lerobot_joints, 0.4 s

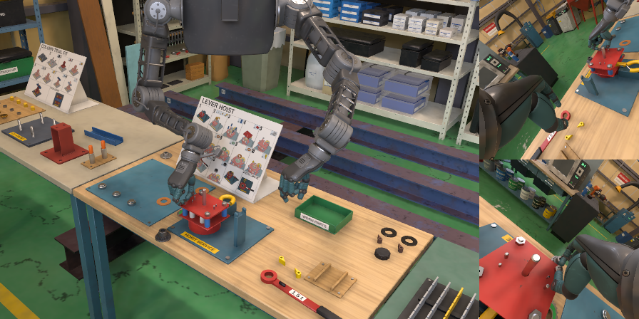R joints 7 13 -34 94 -20 -80 73, 496 -156 90, 1 1 -100, 81 -58 0, 5, tips 18 33 106, 18 61 108, 7 45 63, -10 42 56. L joints 63 25 -68 48 98 -60 -63, 668 166 215, -1 0 -100, -32 95 1, 17, tips 15 -25 125, 15 -70 125, 6 -43 74, -10 -40 66. Torso joints 606. Base. Camera 1833 -68 947, -88 6 -46, 6 100 2
{"right_j1.pos": 7.3, "right_j2.pos": 12.7, "right_j3.pos": -34.5, "right_j4.pos": 93.6, "right_j5.pos": -20.4, "right_j6.pos": -79.8, "right_j7.pos": 72.7, "right_grip.pos": 5, "right_thumb_x.pos": 18.3, "right_thumb_y.pos": 32.9, "right_thumb_z.pos": 105.7, "right_index_x.pos": 18.2, "right_index_y.pos": 60.9, "right_index_z.pos": 108.2, "right_middle_x.pos": 6.6, "right_middle_y.pos": 45.0, "right_middle_z.pos": 62.7, "right_ring_x.pos": -9.8, "right_ring_y.pos": 42.5, "right_ring_z.pos": 56.4, "left_j1.pos": 62.5, "left_j2.pos": 25.1, "left_j3.pos": -68.2, "left_j4.pos": 47.9, "left_j5.pos": 98.2, "left_j6.pos": -59.9, "left_j7.pos": -62.7, "left_grip.pos": 17, "left_thumb_x.pos": 15.2, "left_thumb_y.pos": -24.8, "left_thumb_z.pos": 124.5, "left_index_x.pos": 15.4, "left_index_y.pos": -69.5, "left_index_z.pos": 125.4, "left_middle_x.pos": 6.0, "left_middle_y.pos": -43.3, "left_middle_z.pos": 74.3, "left_ring_x.pos": -10.0, "left_ring_y.pos": -39.9, "left_ring_z.pos": 65.8, "t1.pos": 606.1, "forward.pos": 0.0, "left.pos": 0.0, "turn_left.pos": 0.0}

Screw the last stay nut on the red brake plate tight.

{"right_j1.pos": 10.2, "right_j2.pos": 30.4, "right_j3.pos": -40.6, "right_j4.pos": 98.3, "right_j5.pos": 7.8, "right_j6.pos": -55.1, "right_j7.pos": 39.0, "right_grip.pos": 12, "right_thumb_x.pos": 18.3, "right_thumb_y.pos": 28.8, "right_thumb_z.pos": 105.6, "right_index_x.pos": 18.2, "right_index_y.pos": 65.4, "right_index_z.pos": 108.2, "right_middle_x.pos": 6.6, "right_middle_y.pos": 44.5, "right_middle_z.pos": 63.1, "right_ring_x.pos": -9.8, "right_ring_y.pos": 42.1, "right_ring_z.pos": 56.6, "left_j1.pos": 62.5, "left_j2.pos": 25.2, "left_j3.pos": -68.1, "left_j4.pos": 47.9, "left_j5.pos": 98.2, "left_j6.pos": -60.0, "left_j7.pos": -62.8, "left_grip.pos": 17, "left_thumb_x.pos": 15.1, "left_thumb_y.pos": -25.0, "left_thumb_z.pos": 124.5, "left_index_x.pos": 15.1, "left_index_y.pos": -68.9, "left_index_z.pos": 125.4, "left_middle_x.pos": 5.9, "left_middle_y.pos": -43.5, "left_middle_z.pos": 73.9, "left_ring_x.pos": -10.0, "left_ring_y.pos": -40.0, "left_ring_z.pos": 65.7, "t1.pos": 606.1, "forward.pos": 0.1, "left.pos": 0.1, "turn_left.pos": 0.0}
